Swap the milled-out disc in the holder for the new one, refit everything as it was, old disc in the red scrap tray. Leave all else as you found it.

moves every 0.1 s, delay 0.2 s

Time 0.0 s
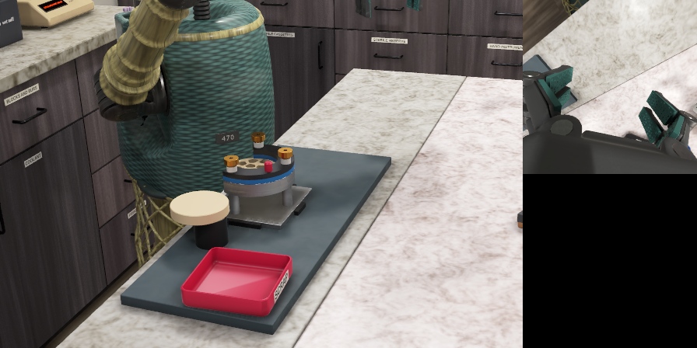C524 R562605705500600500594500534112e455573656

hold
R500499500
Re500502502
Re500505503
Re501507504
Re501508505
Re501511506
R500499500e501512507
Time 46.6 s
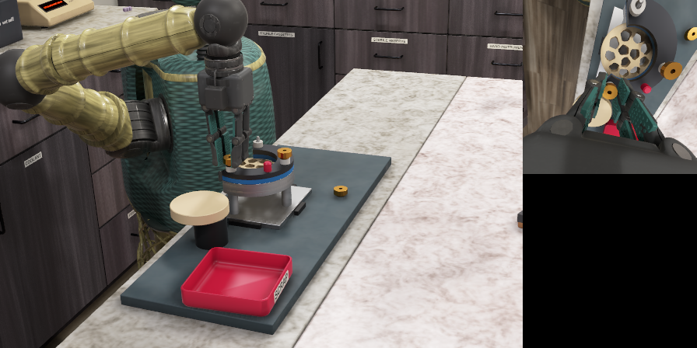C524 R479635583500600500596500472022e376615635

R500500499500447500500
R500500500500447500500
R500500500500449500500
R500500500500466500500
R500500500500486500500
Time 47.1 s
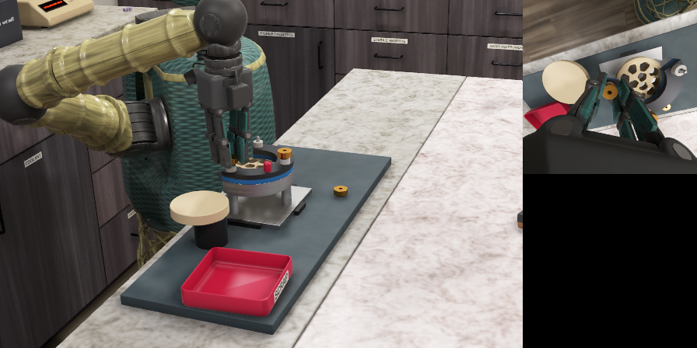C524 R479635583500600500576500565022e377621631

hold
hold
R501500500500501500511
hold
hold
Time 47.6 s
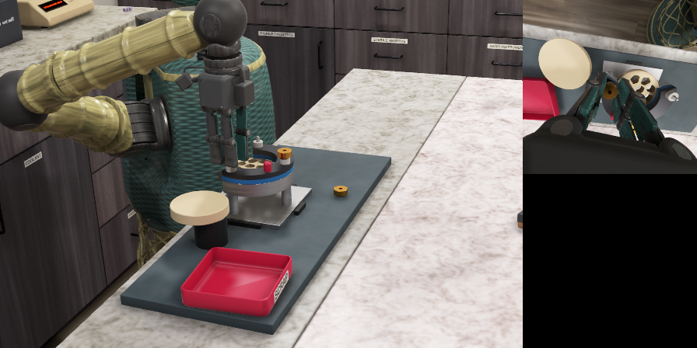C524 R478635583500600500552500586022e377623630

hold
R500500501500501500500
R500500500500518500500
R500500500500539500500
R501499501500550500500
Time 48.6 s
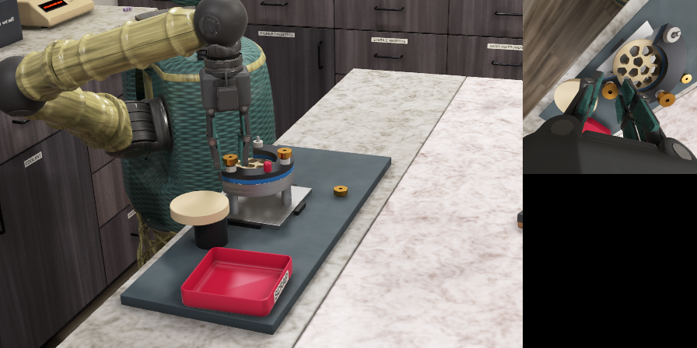C524 R478635583500600500600500493033e376616634

R501500500500553501500
R500499501500553500500
R500499501500552500500
R500499500500553500500
R501500500500553500500
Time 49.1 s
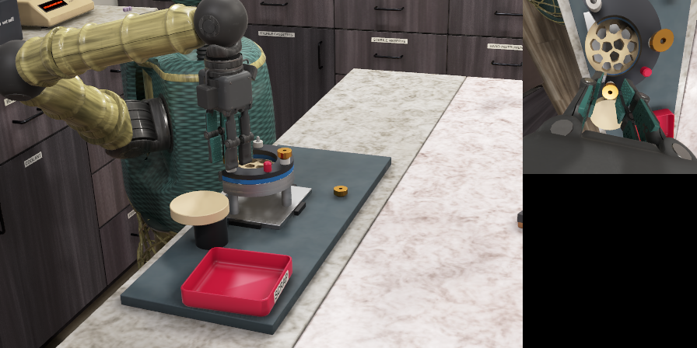C524 R478635583500600500557500418033e376610637

R500500500500552501500
R500499501499553501500
R500499501499553500500
R501499501500552500500
R500499500500552500500
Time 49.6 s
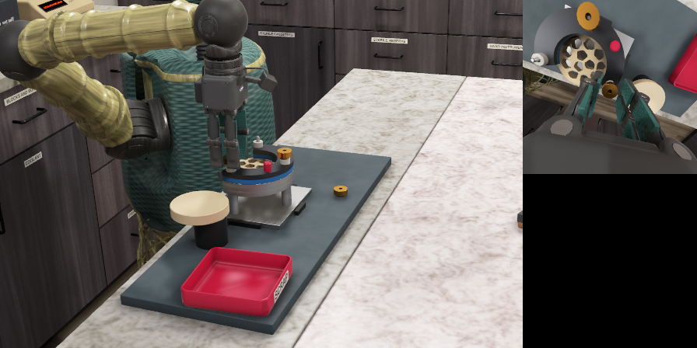C524 R479635583500600500462500408033e378602643

R501500499499553500500
R500499501499553500500
R500499501500552500500
R500499500500552500500
R500500500500553500500
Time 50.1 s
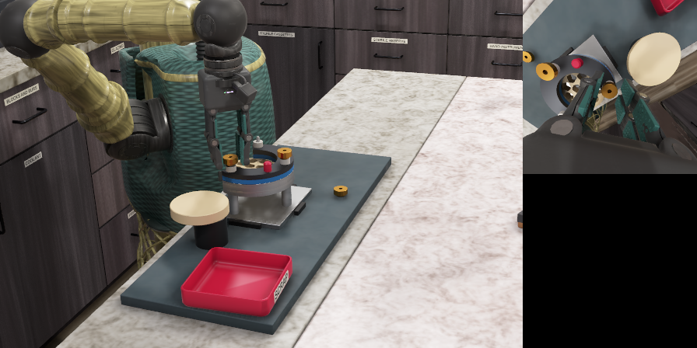C524 R479635583500600500400500492033e381591652

R501500501500553500500
R500499501500552501500
R501499500500553501500
R500499500500553500500
R500499500499552500500
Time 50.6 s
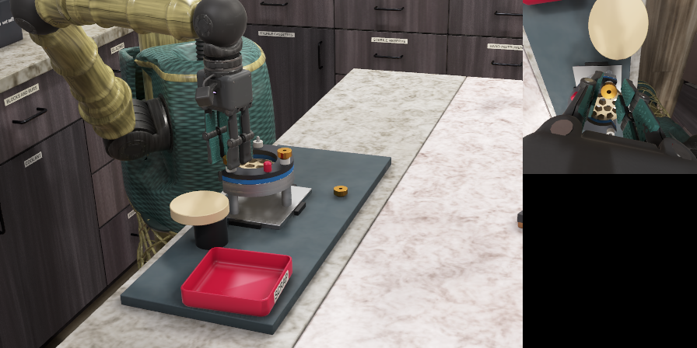C524 R478635583500600500432499573033e386584659

R500499501499553501500
R501500501500553501500
R501499500500552500500
R500500500500551500500
R500499500500535500500
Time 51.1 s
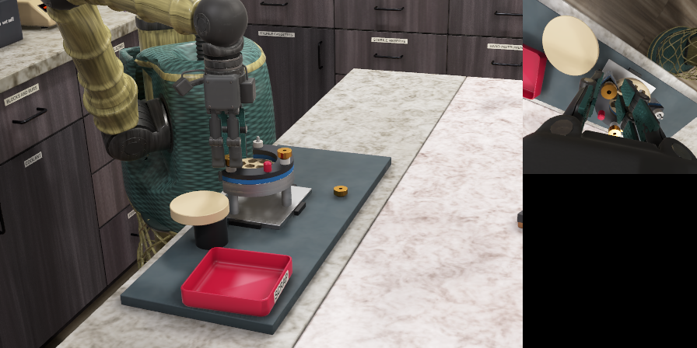C524 R479635583500600500534500594033e397573672

hold
R500500500500502500500
R499500500
R500499501500500500467
hold
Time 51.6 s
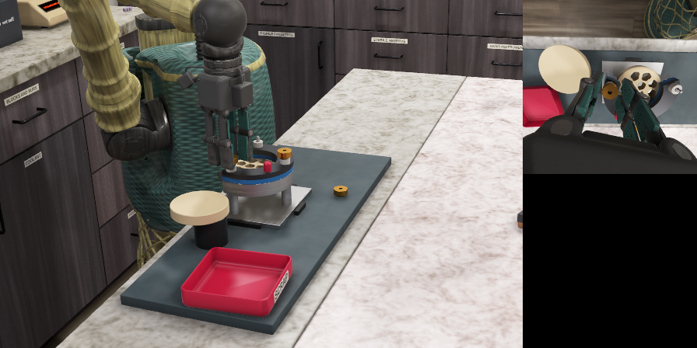C524 R478635583500600500562500579033e402570675

hold
hold
R500500500500498500500
R500500500500482500500
R500500500499461500500
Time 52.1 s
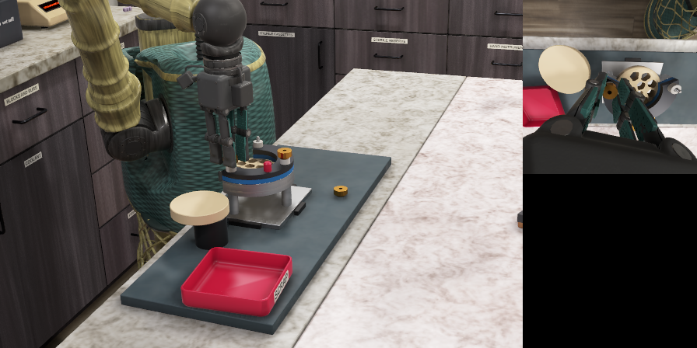C524 R479635583500600500561499579022e401570675

R500500500499449500500
R500500501500447500500
R500500501500447500500
R500500501500448500500
R500500501500447499500
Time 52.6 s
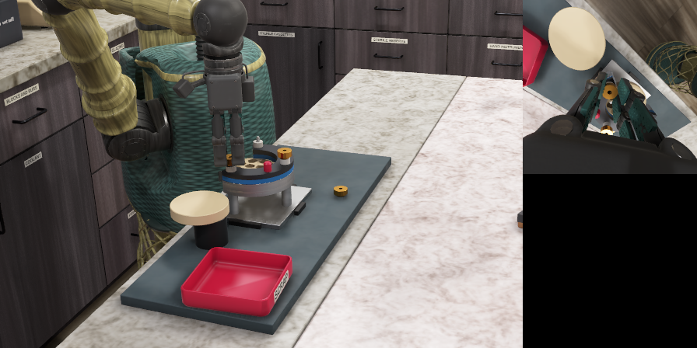C524 R478634583499600500478500597022e391578665

R500499502500447499500
R500499502501447499500
R500499502501447500500
R500499502501447500500
R500499502501447500500
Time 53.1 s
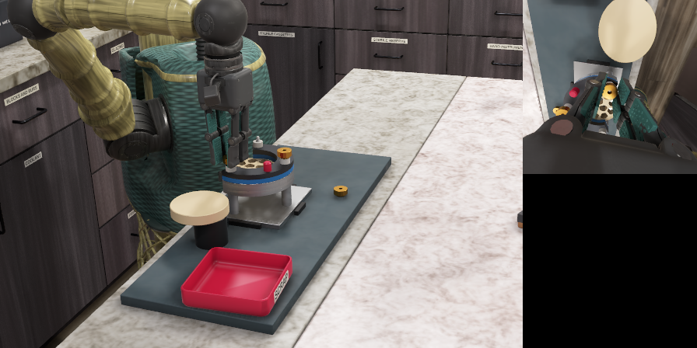C524 R479634583500600499406500534022e383587655

R499499502501447500500
R499499502501447500500
R499499502501447500500
R500499502501448500500
R500500501501447501500
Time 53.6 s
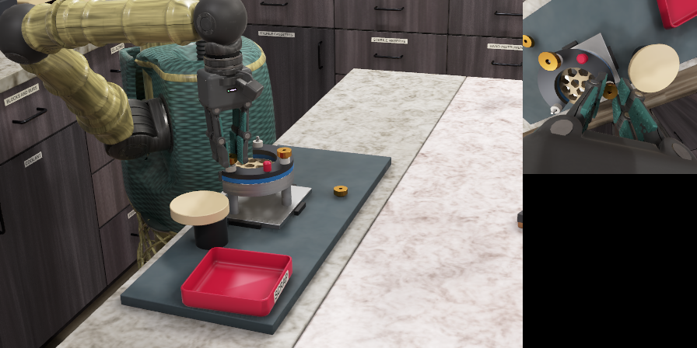C524 R479634583500600499421500439022e378597647

R499500501500447501500
R499500501500447500500
R499499501501448500500
R499499501501448501500
R499500501500447501500
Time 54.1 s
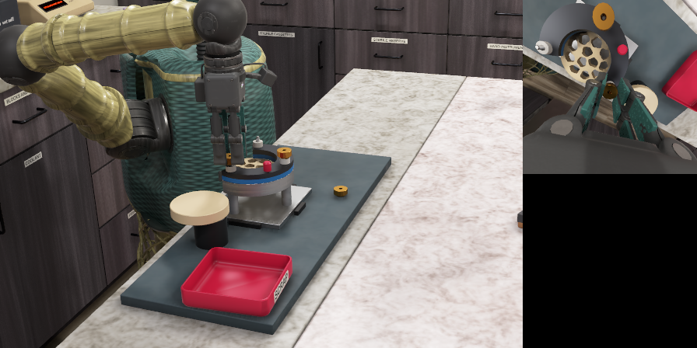C524 R479634583501600500508500400022e377606641

R499500500500447500500
R499500500500448500500
R499500500500448501500
R499500501500447501500
R499500500500447500500
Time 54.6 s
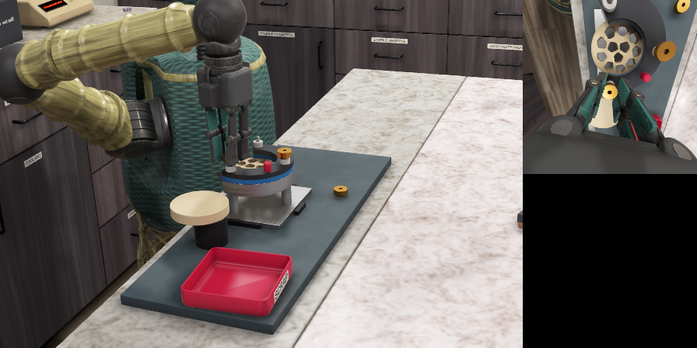C524 R479634583501600500583500444021e376612637

R499499500500447500500
R500499500500447500500
R500500500500447501500
R500500500500447500500
R500500500500449500500
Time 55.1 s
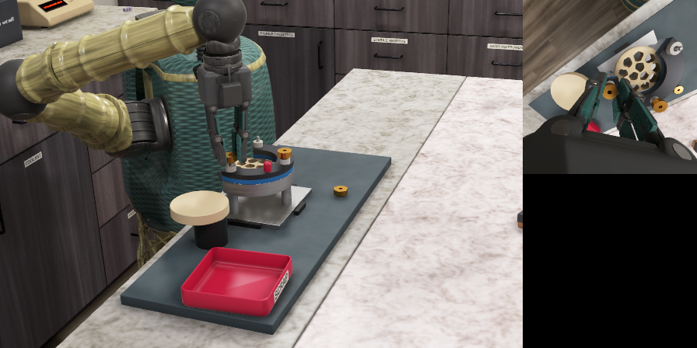C524 R478633583500600500587500549021e377619632

R500500501500466500500
R501500501500486500500
hold
hold
hold
